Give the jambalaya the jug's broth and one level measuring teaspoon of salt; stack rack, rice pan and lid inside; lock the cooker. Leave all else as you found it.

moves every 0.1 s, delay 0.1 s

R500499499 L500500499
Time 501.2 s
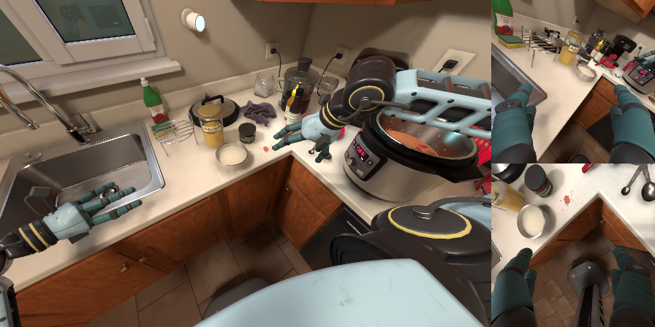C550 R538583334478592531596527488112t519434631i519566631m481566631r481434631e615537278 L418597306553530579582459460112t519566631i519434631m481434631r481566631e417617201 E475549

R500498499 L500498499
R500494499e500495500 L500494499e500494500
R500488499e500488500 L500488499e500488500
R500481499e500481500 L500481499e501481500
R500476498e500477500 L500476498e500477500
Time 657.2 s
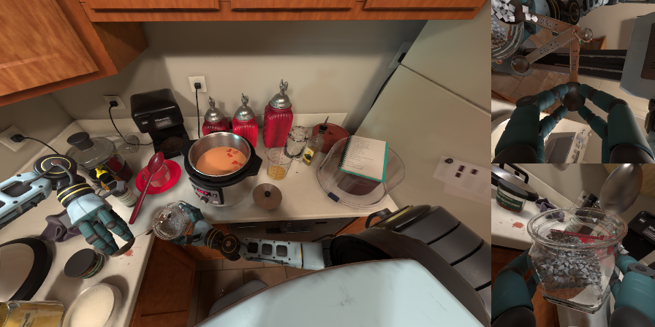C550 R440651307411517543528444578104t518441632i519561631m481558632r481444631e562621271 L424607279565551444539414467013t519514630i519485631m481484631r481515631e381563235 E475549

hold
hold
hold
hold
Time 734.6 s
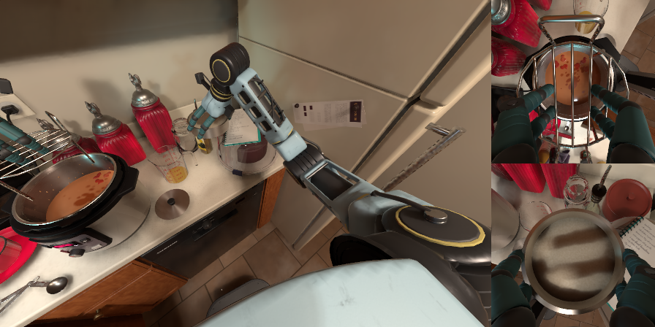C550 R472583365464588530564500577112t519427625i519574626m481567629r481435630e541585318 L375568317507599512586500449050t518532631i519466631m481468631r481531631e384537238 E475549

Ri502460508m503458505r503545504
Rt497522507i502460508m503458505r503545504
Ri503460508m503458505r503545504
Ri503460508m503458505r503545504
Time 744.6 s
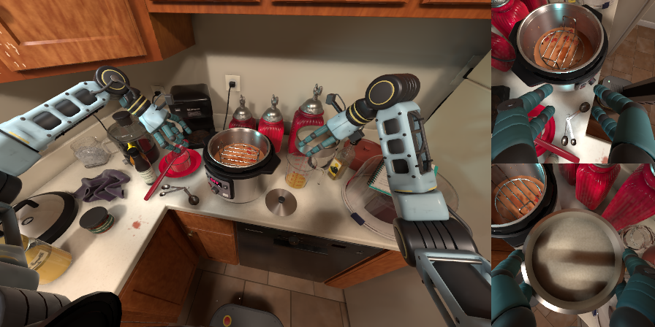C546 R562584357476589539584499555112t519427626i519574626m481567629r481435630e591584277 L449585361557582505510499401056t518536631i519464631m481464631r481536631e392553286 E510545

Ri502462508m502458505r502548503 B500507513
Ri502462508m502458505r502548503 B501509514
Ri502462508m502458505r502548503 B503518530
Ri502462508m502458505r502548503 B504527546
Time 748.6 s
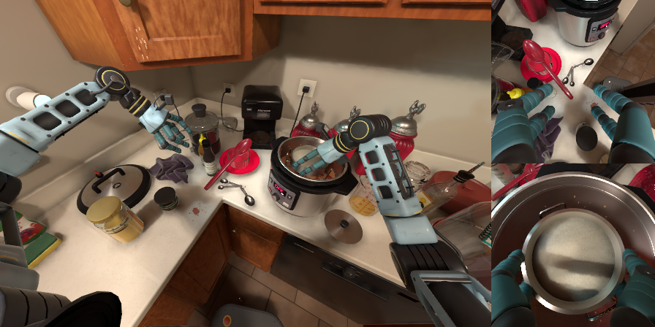C546 R561608357474589539583500556112t519427625i519574626m481567629r481435630e589596269 L448585361557582506510500401056t518536631i519464631m481464631r481536631e388553287 E510545

Ri502462508m502458505r502549503
R500501498i502462508m502458505r502549503
R500499498i502462508m502458505r502549503
Ri502462508m502458505r502549503
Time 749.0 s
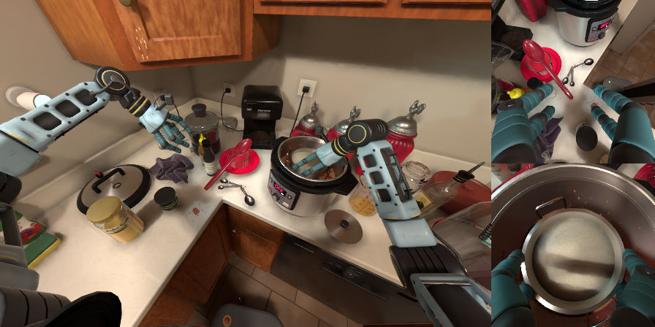C546 R561610357474589539583500556112t519427625i519574626m481567629r481435630e589597269 L448585361557582506510500401056t518536631i519464631m481464631r481536631e388553287 E510545

Ri502462508m502458505r502549503
R501499498i502462508m502458505r502549503
R501501498i502462508m502458505r502549503
R501503498i502462508m502458505r502549503
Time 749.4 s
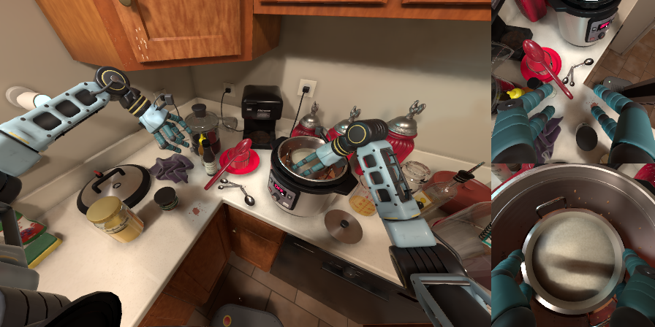C546 R561610357474589539583500556112t519427625i519574626m481567629r481435630e589597268 L448585361557582506510500401056t518536631i519464631m481464631r481536631e388553287 E510545

R501504499i502462508m502458505r502549503
R501504499i502462508m502458505r502549503
R500504498i502462508m502458505r502549503
R500505498500499500500i502462508m502459505r502549503
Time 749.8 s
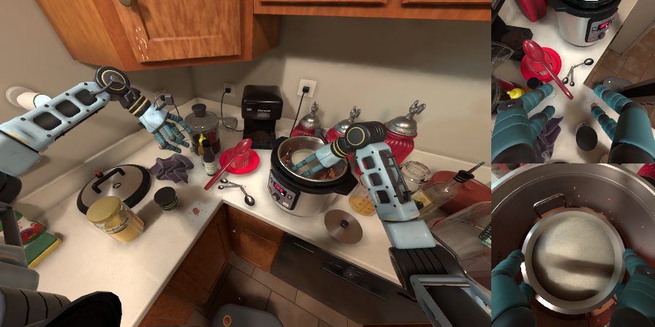C546 R561612357474588539583500556112t519427625i519574626m481567629r481435630e589597268 L448585361557582506510500401056t518536631i519464631m481464631r481536631e388554287 E510545

R501498499500500500500i502462508m502459505r502549503
R501498499i502462508m502459505r502549503
Ri502462508m502459505r502549503
Ri502463508m502459505r502549503
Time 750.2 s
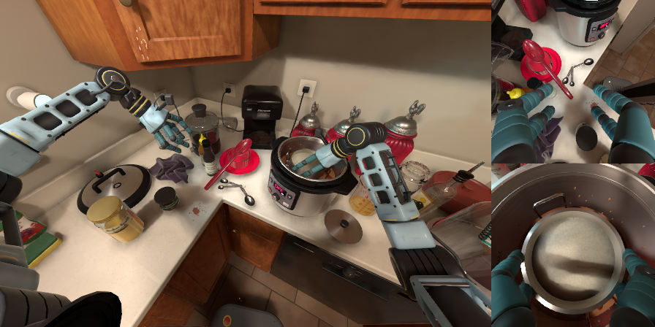C546 R561611357474588539583500556112t519427625i519574626m481567629r481435630e589597268 L448585361557582506510500401056t518536631i519464631m481464631r481536631e389554287 E510545

Ri502463508m502459505r502549503
Ri502463508m502459505r502549503
Ri502463508m502459505r502549503
R500500499t499510504i501482506m501479505r501525505
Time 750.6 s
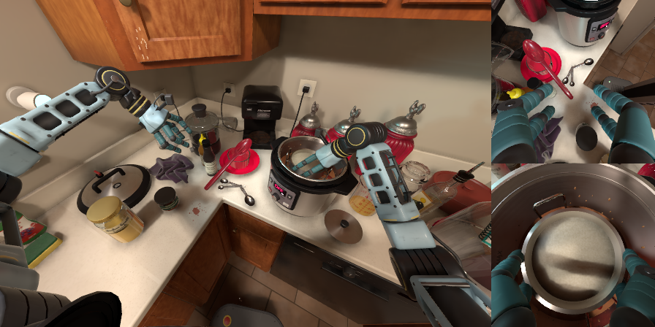C546 R561611357474588539583500556112t519427625i519574626m481567629r481435630e589597268 L448585361557582506510500401056t518536631i519464631m481464631r481536631e389553287 E510545

Rt500501500i500499500m500501500r500499500
Rt500498499i500502499m500502500r500498500
R501499498t500495498i500504498m500503500r500496500
Rt500486493i500512493m500513492r500486491
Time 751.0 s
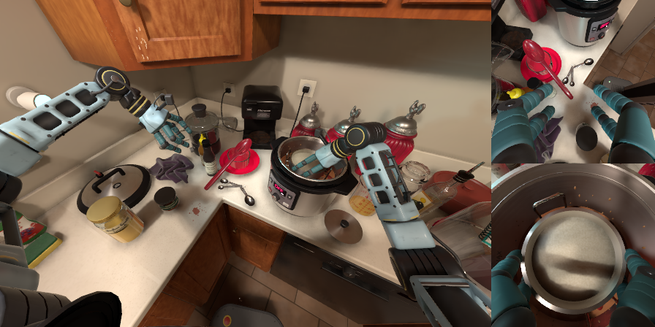C546 R561612357474588539583500556112t519424624i519577624m481571628r481431629e589597268 L448585361557582506510500401056t518536631i519464631m481464631r481536631e388553287 E510545

Rt500482489i500517489m500522485r500477484
Rt500488493i500511494m500520486r500480486
Rt500499499i500503498m500510493r500489493
R500500499500499500500m500501499r500497498
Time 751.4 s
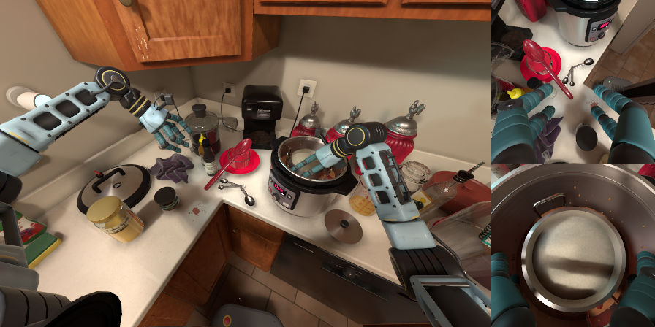C546 R561611357474588539583500556112t519409616i519590616m481589617r481413618e589597268 L448585361557582506510500401056t518536631i519464631m481464631r481536631e389554287 E510545

hold
Rr500501501
R501499498
hold
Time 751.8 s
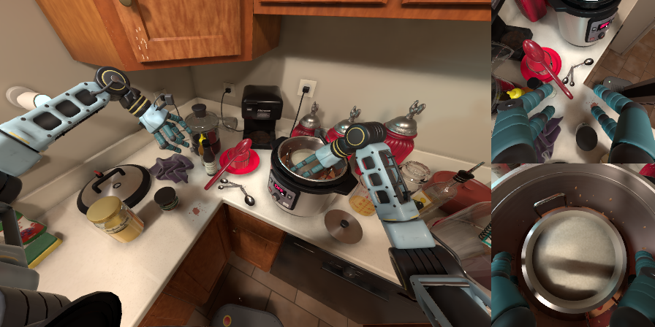C546 R561612357474588539582500557112t519413618i519588618m481587618r481412618e589597268 L448585361557582506510500401056t518536631i519464631m481464631r481536631e389554287 E510545

Rm500501500
hold
hold
R501491499
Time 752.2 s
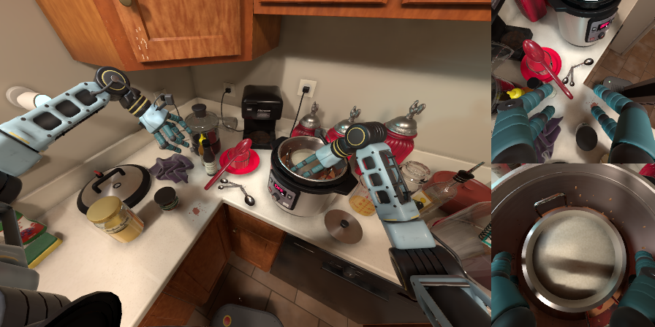C546 R561612357474588539582500557112t519413618i519588618m481588618r481412618e589597268 L448585361557582506510500401056t518536631i519464631m481464631r481536631e389554287 E510545

R500480499
R500465499
R500457499
R500458499
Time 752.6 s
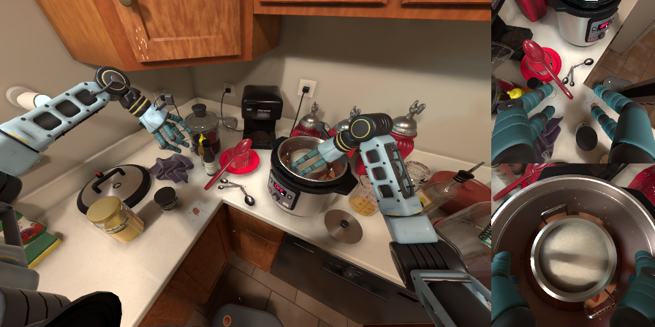C546 R561602357474588539582500557112t519413618i519588618m481588618r481412618e589593271 L448585361557582506510500401056t518536631i519464631m481464631r481536631e389554287 E510545

R500466498
R500479498
hold
hold
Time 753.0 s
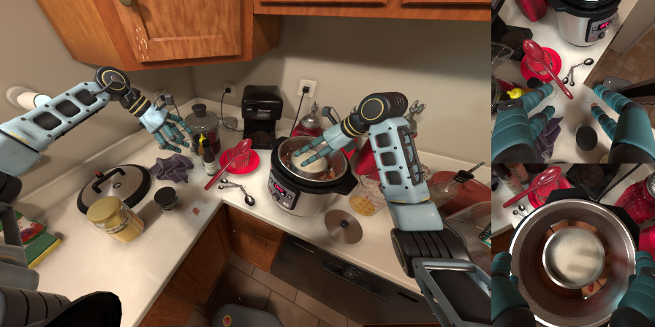C546 R561593357474588539582500557112t519413618i519588618m481588618r481412618e588589275 L448585361557582506510500401056t518536631i519464631m481464631r481536631e389553287 E510545

hold
hold
R502492498t500513508i500487508m500490506r500511507
R504486494501501500500
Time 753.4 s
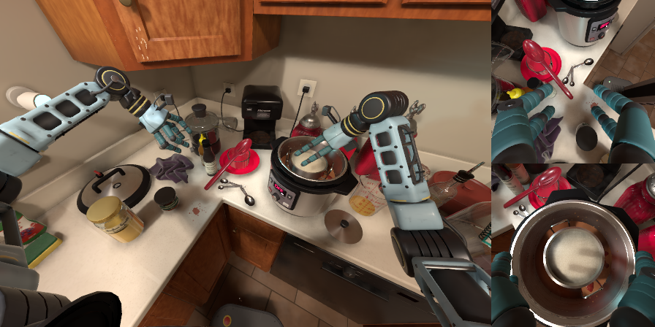C546 R561592357474588539582500557112t519414619i519586619m481587619r481413619e588589275 L448585361557582506510500401056t518536631i519464631m481464631r481536631e389553287 E510545

R513490479504501502500m500490505r500511506e521503484
R523500461507502505500t500511506i500490506m500492504r500508504e534519462
R532512448509503507500t500512506i500488507m500488507r500514507
R536521442509504507500t500511505i500488505m500488507
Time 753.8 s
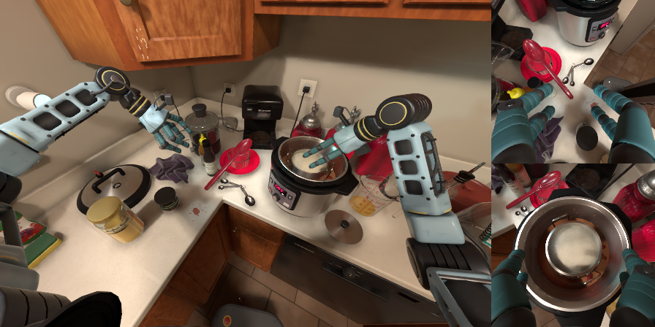C546 R567591346471584546584499554112t519430629i519572628m481575625r481426626e598594264 L448585361557582506510500401056t518536631i519464631m481464631r481536631e389553287 E510545

R536528443508507506500t500509503i500488504m500489506r500510505
R535533447507510504500t500514501i500489501m500489503r500509502
R534536452504514502500i500487500m500489501r500514501
R534539456502517501500t500511499i500488500m500487500r500513500
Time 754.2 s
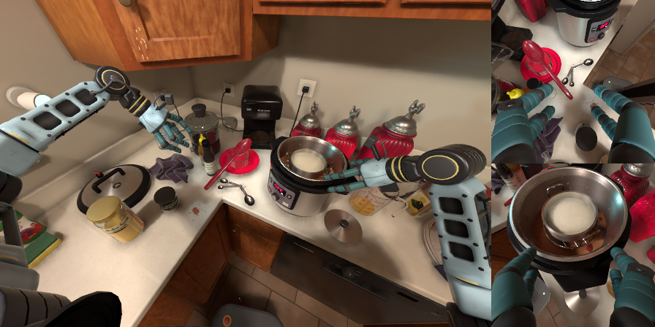C546 R579601328472577557590499544096t519446632i519558631m481561631r481439631e603605237 L448584361557582506510500401056t518536631i519464631m481464631r481536631e388554288 E510545

R533542459501519500500t500510499i500488500m500489500r500512500
R532545463500520500500t500511500i500488500m500489500r500511500
R529548470499519500500t500512500i500488500m500488500r500512500
R525549478499517499500t500512500i500488500m500488500r500512500
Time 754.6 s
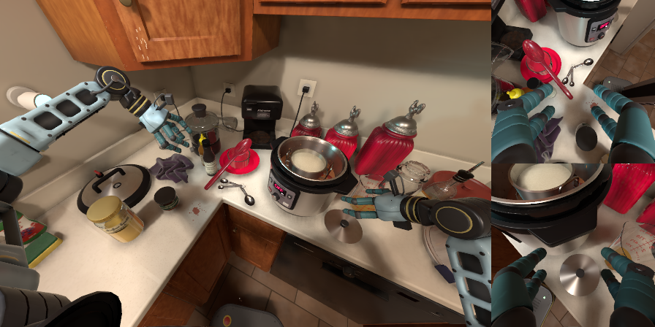C546 R590617316485576563597500523070t519458631i519544631m481548631r481453631e597611214 L448584361557582506510500401056t518536631i519464631m481464631r481536631e389554288 E510545

R516542489499511499500t500505500i500489500m500489500r500512500
R507532498t500505500i500495500m500488500r500510500
R502518502i500495500m500495500r500505500
Rm500495500r500504500
